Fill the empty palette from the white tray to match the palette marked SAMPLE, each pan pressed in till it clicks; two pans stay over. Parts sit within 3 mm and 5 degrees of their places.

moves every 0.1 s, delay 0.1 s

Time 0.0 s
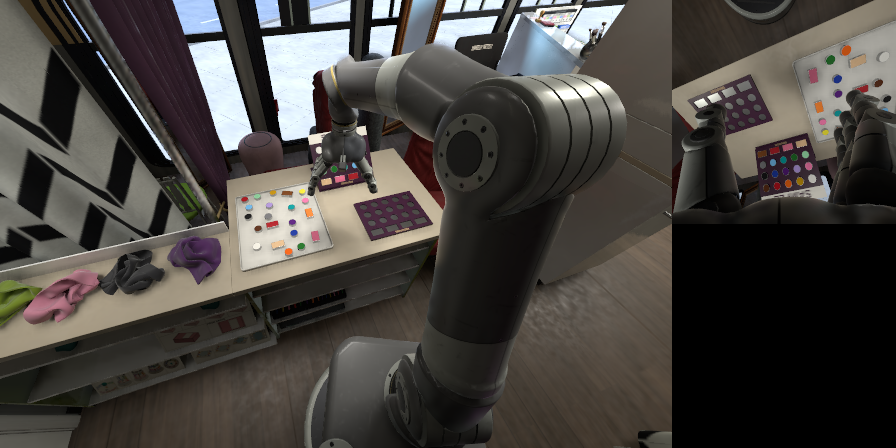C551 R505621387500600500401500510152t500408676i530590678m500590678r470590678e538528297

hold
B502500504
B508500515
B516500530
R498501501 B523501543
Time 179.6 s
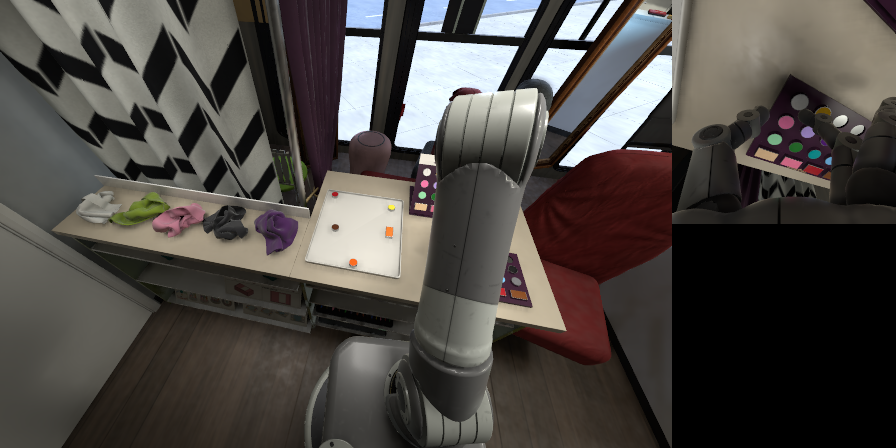C551 R595675370505600502597495523039t500468676i530623659m500530678r470624657e541538315

R448500493499507501500
R448500493499507501500e473494486
R449500493500506501500e473495486
R449500493500506501500e476495485
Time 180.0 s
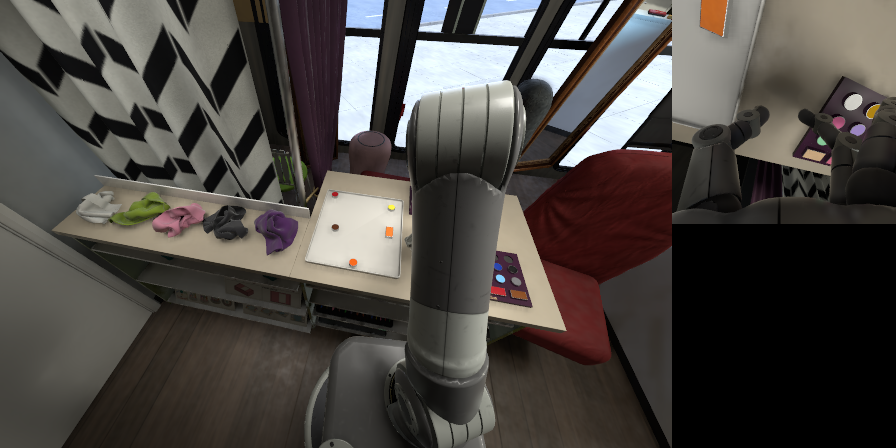C551 R572675367504600501599496512039t500468676i530623659m500530678r470624657e529535308

R449500493499507501500e479496485
R449501493499507501500
R449500493500507501500
R449500493500507501500
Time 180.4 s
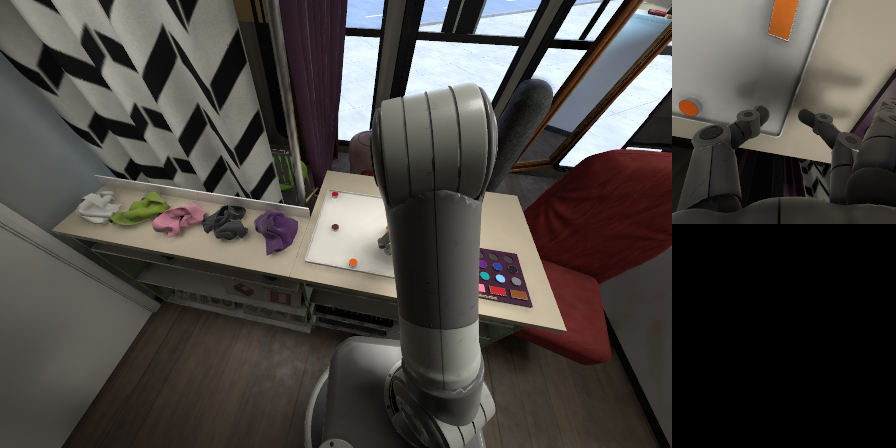C551 R549675363504600500600496501039t500468676i530623659m500530678r470624657e520533300

R449500493500506501500
R450501493499506501500
R455501493500507501500
R461502495500507501500
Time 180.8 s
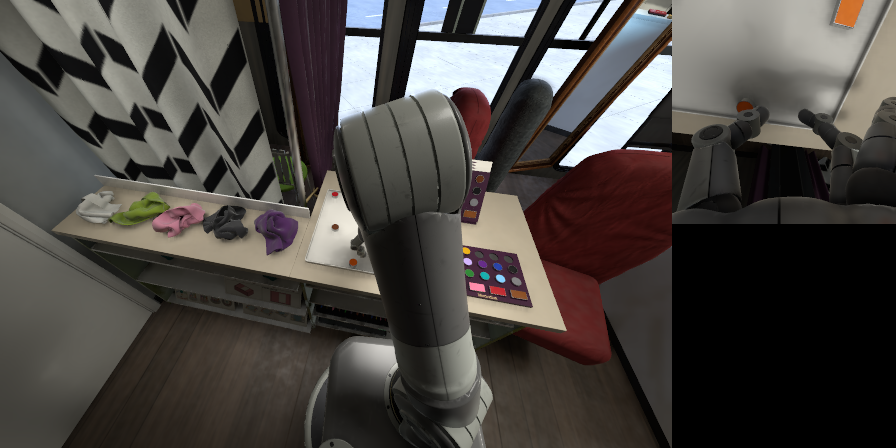C551 R527675360503600500600497491039t500468676i530623659m500530678r470624657e511533294

R472506496500506501500
R483509498500505501500
R492507499500503501500
R498504500500501501500
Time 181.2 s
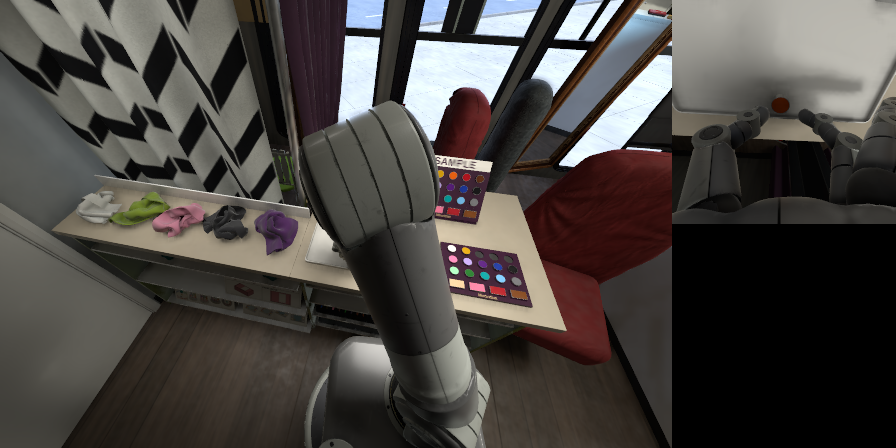C551 R516678359503600500598497482039t500468676i530623659m500530678r470624657e506535294

hold
hold
hold
R501507501
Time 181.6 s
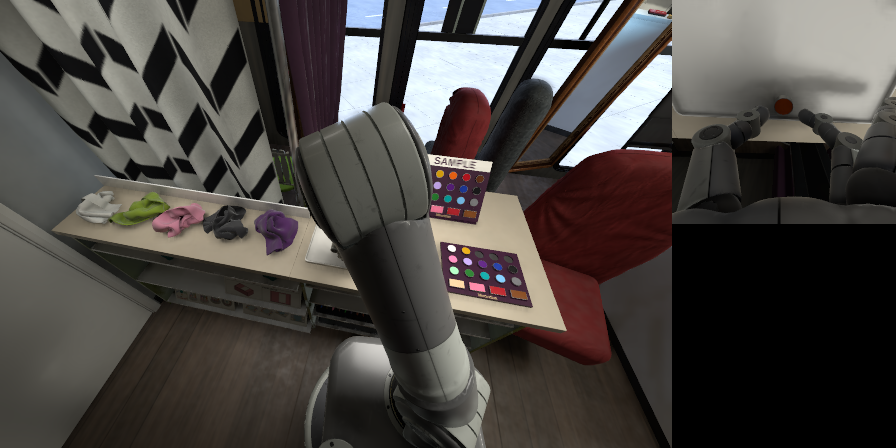C551 R516678359502600500598498481039t500468676i530623659m500530678r470624657e507535294

R501513502
R501513501
R501510500
hold
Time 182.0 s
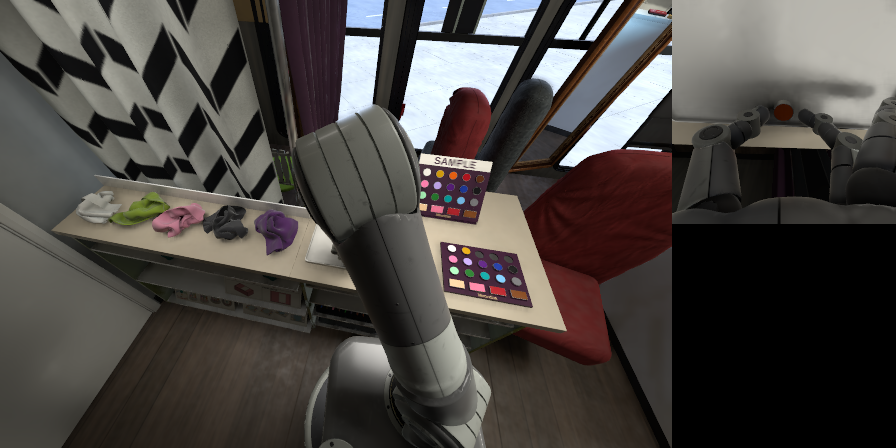C551 R516683359502600499598498481039t500468676i530623659m500530678r470624657e505537298

R500501500
hold
hold
Rt500504500m500496500
Rt500511500m500489500
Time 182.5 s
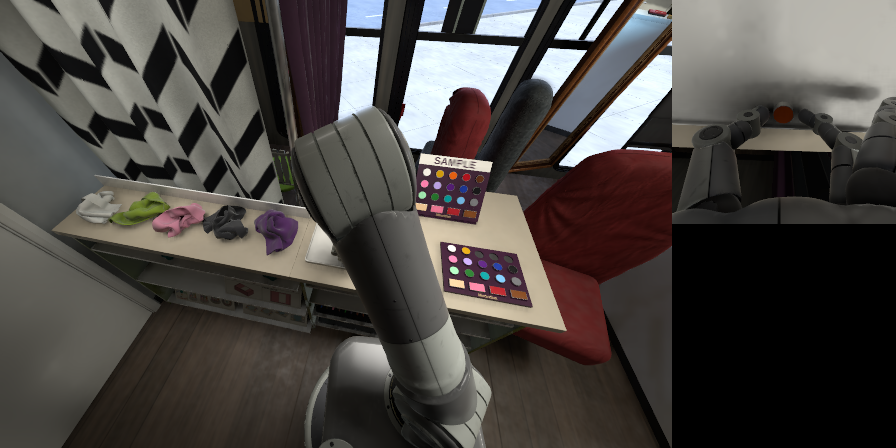C551 R516684359502600500598498481039t500468676i530623659m500530678r470624657e505538299

Rt500503499i500500499m500497499r500499501
Rt500502500i500502498m500498500r500500499
Rt500502499i500502498m500497499
Ri500501499r500498502
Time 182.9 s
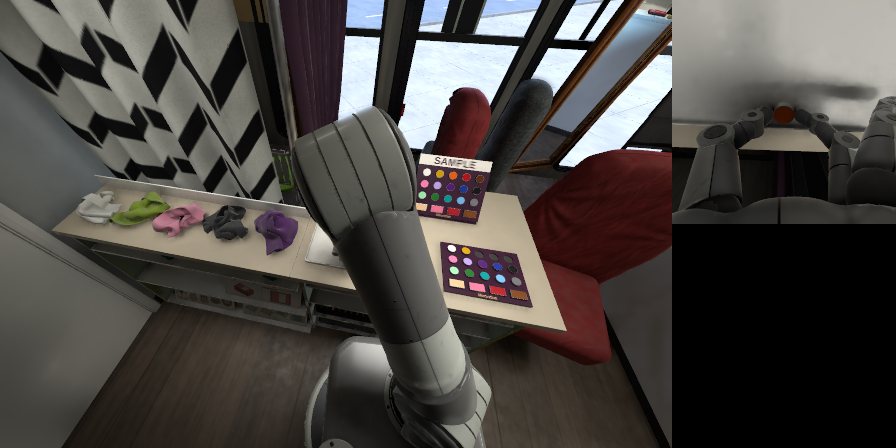C551 R516684359502600500598498481029t500473676i530621660m500525678r470623659e505538299

R500498500i500499501m500496499r500499501
R500491500500499500500i500498501r500499501
R503483500500498500500i500499501
R516480501500496500500r500498501
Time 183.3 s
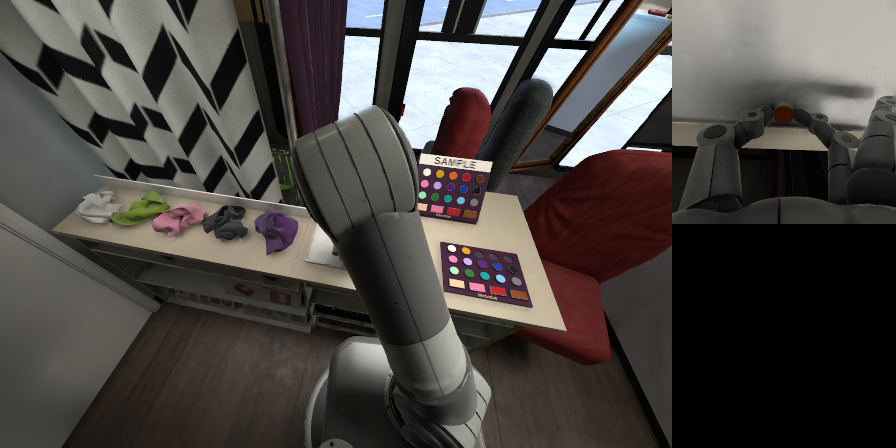C551 R516682359502600500598498482027t500473676i530619662m500524678r470620661e506537297

R530482502500494500500i500497502
R543489504500494500500i500499501
R551496504499494500500r500495503
R553499504499493500500i500499501
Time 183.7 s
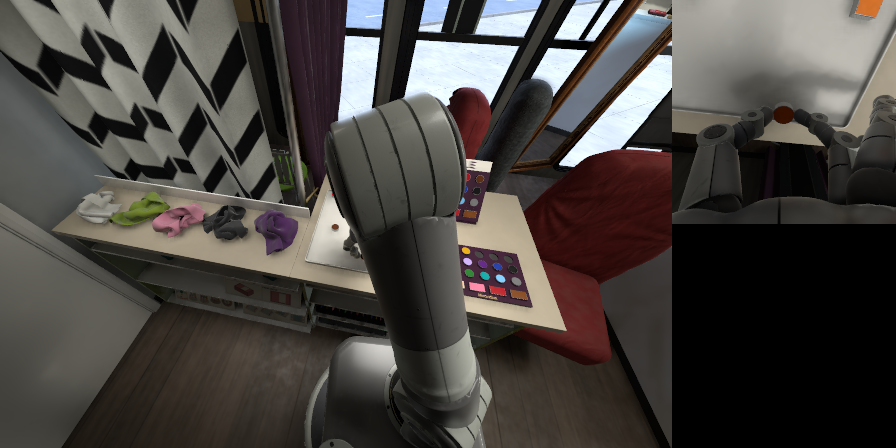C551 R531675361502600500600498491027t500473676i530618663m500524677r470618663e516532297

R553500505500493500500i500499500
R553500504500493500500
R553500504500494499500
R553500504500494499500
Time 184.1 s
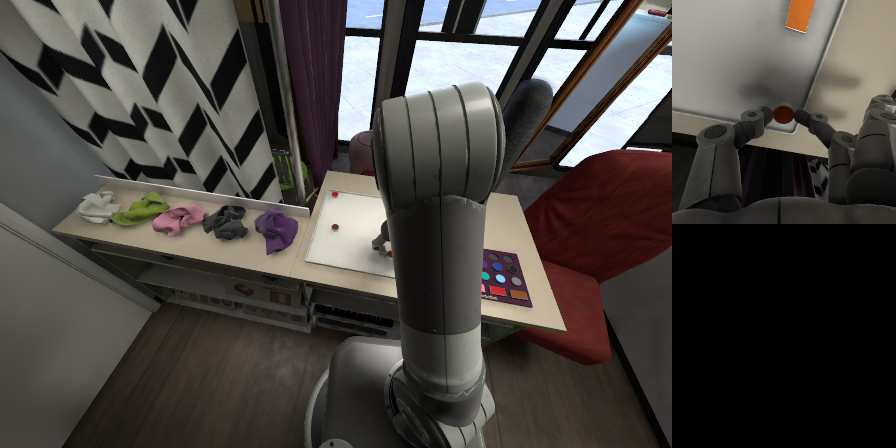C551 R552675362501600500600499501027t500473676i530614666m500524677r470613666e524533302

R553500504500493499500
R554500504500493500500
R554499504501494500500
R553500504501494499500e521508516
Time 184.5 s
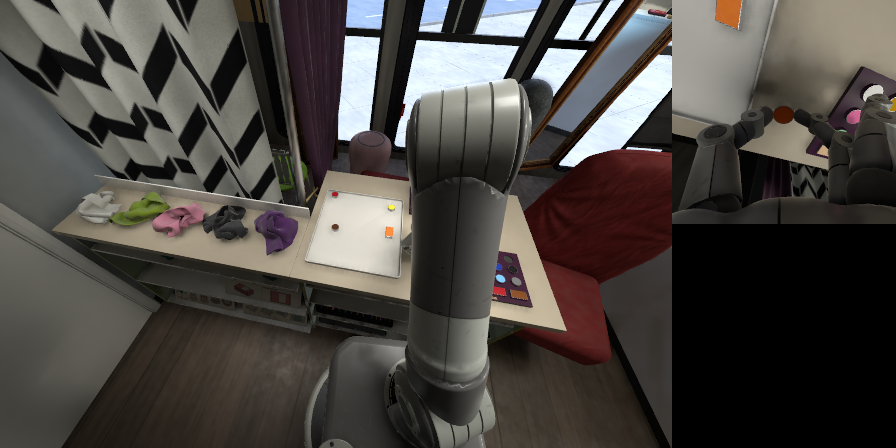C551 R578675364501600500599499513027t500473676i530612668m500524677r470613666e537535310

R553500504500493499500
R553500504500493499500
R554500504500494500500
R553499504500494500500
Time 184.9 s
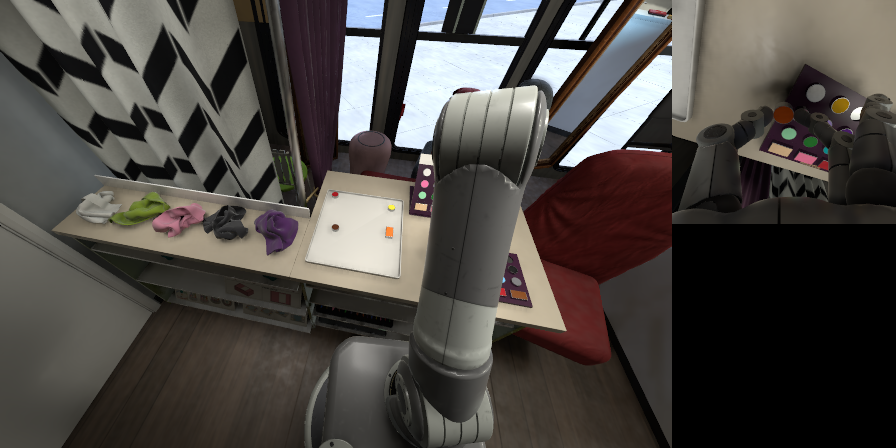C551 R602675366501600500597499523027t500473676i530612668m500524677r470613666e549540317

R552500504501493499500
R547501504501493499500
R541501503501494500500
R531503502501494500500
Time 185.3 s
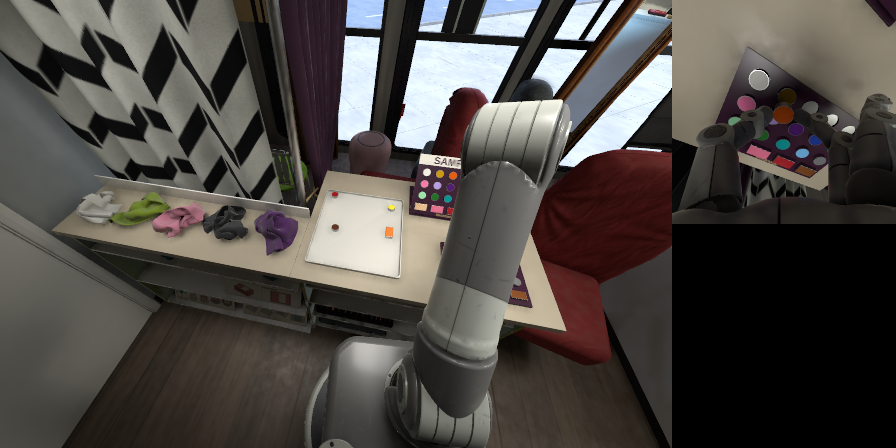C551 R622675368501600500595499532027t500473676i530612668m500524677r470613666e558545321

R522505501500494499500
R510506501500495499500
R502507501
R500504500
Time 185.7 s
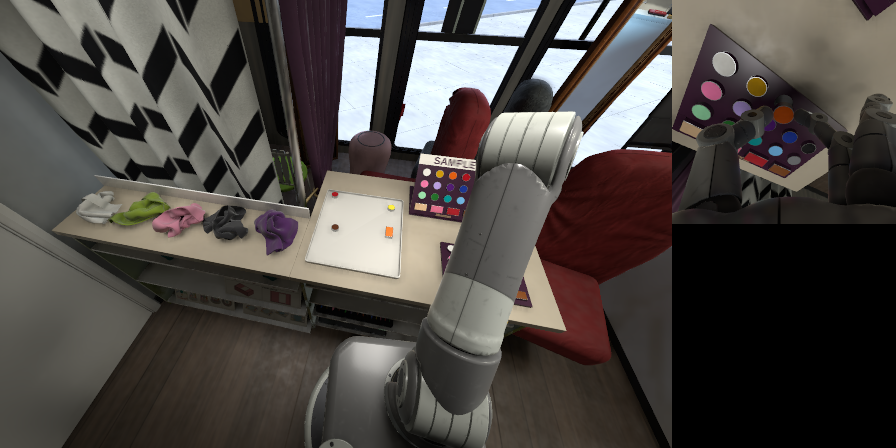C551 R632677368501600500592499540027t500473676i530612668m500524677r470613666e566549324

R500502499
hold
hold
hold
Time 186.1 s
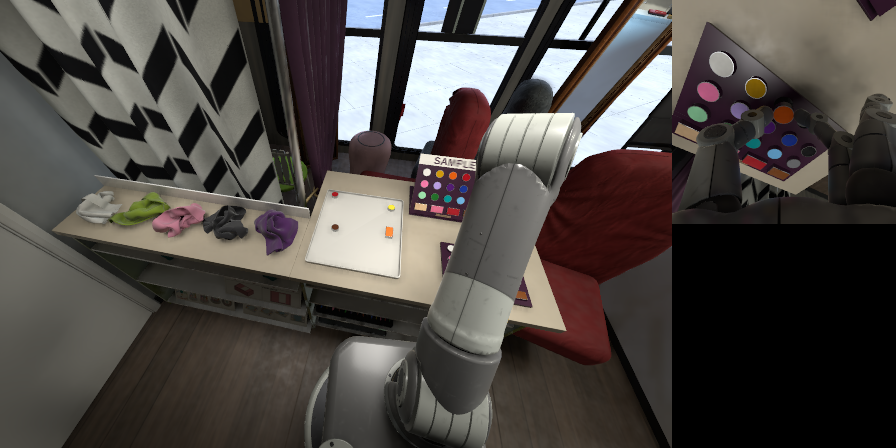C551 R632679368502600500591498540027t500473676i530612668m500524677r470613666e566549324

R500505500
R500509501
R500510501
R500507500
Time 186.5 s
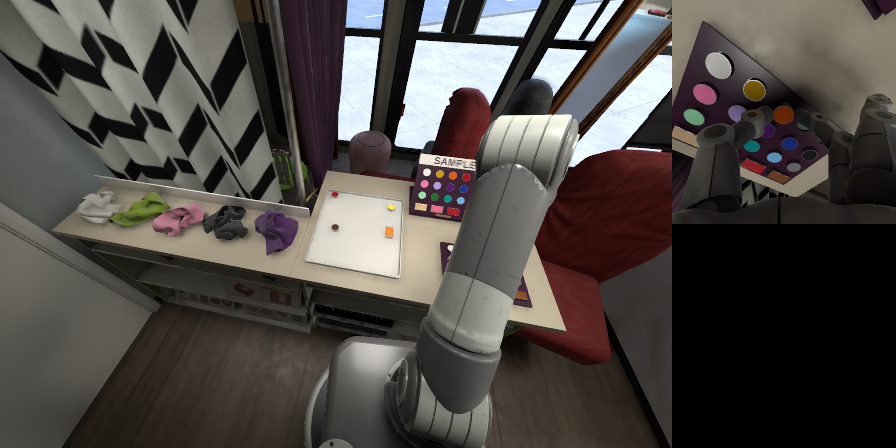C551 R632682369501600500591499540027t500473676i530612668m500524677r470613666e567551325

R500503500
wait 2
Rt500501500i500503498m500499500
Rt500500501i500501500m500499500
Rt500498500m500502500
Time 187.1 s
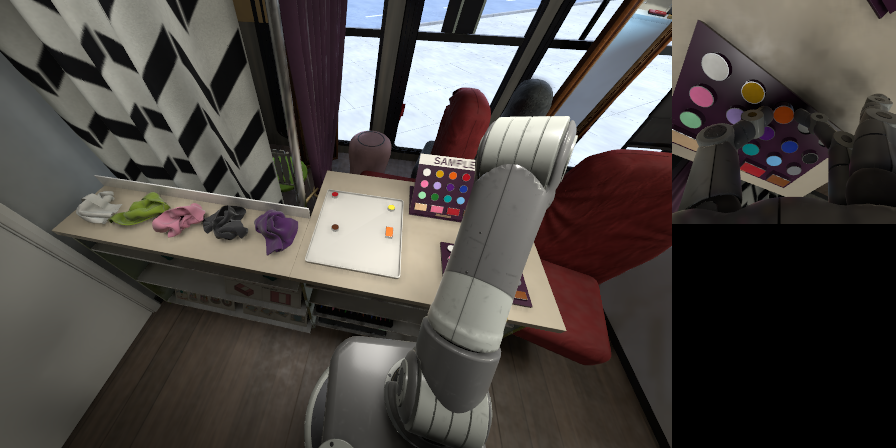C551 R632683369501600500591498540027t500473676i530612668m500524678r470613666e567551325

Rt500497500m500503500
Rt500495500m500504500
hold
Rt500496500
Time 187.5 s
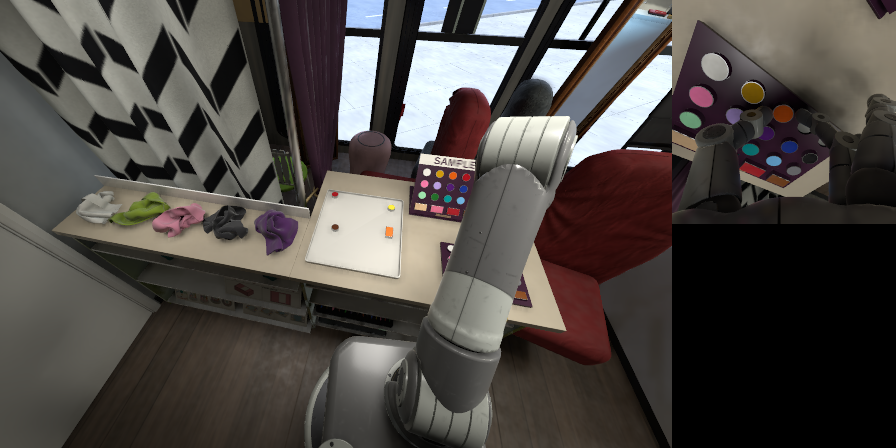C551 R632683369502600500591498540032t500472676i530612667m500527678r470613666e567551325

Rt500497500
R500497499t500497500
R500489500
R508487503501499499500t500499500i500504497m500501500r500504497
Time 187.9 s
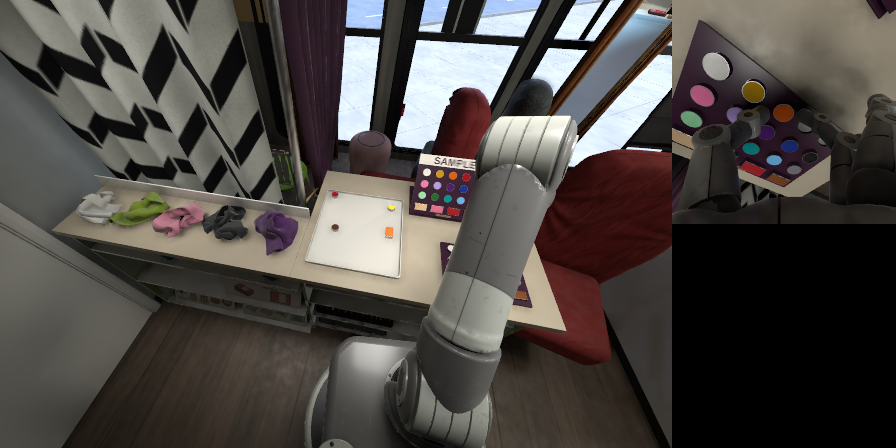C551 R632680368502600500591498540038t500467676i530612667m500528678r470613666e566550324

R523493509502499497500i500508494r500508495
R525502510501500496500t500501500i500510492r500508494
R513507506i500508493m500501500r500507495
R502507501r500503497
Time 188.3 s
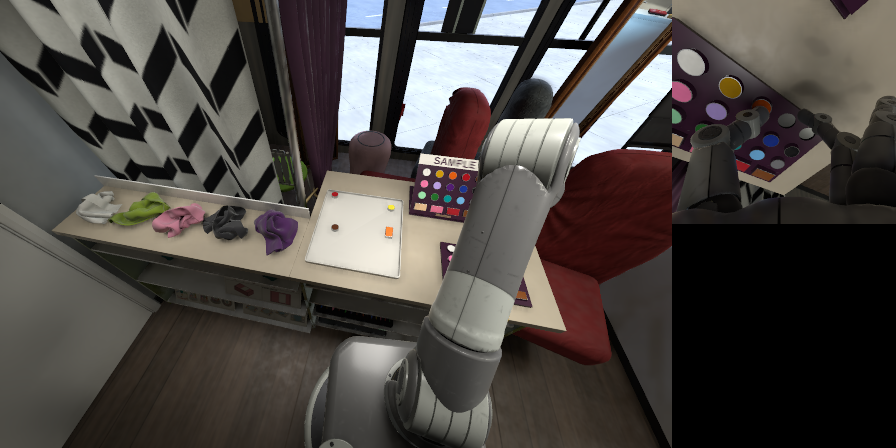C551 R639680372505600502591494541038t500467676i530621661m500529678r470621660e568552325

R500508499i500504496r500503497
R500509500r500505496
R500509500t500499501
R500508500
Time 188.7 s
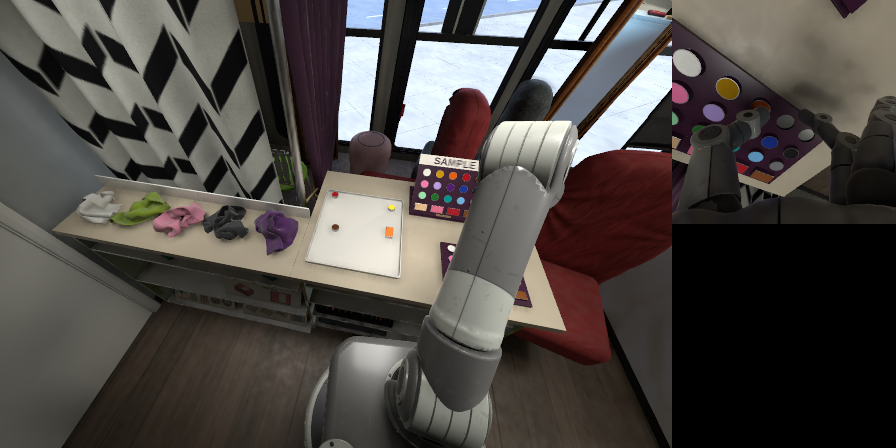C551 R640680372505600502591495541038t500468675i530620661m500530678r470621661e570553327

Rt500499502
hold
R500503500
R499494500501501499500
R489488504501502499500
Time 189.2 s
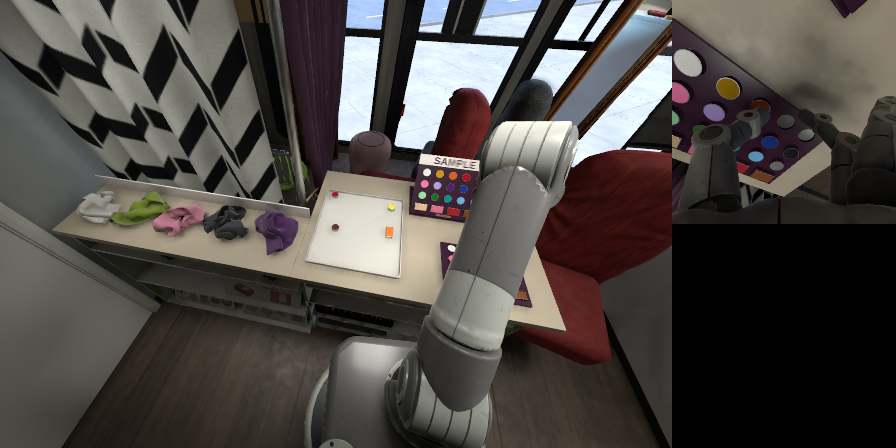C551 R640680372504600502591495541039t500468676i530620661m500530678r470623658e570553326

R473485509501504498500i500503497
R459489513500505499500t500500499
R452495516499504500500
R449499517499504500500i500503497
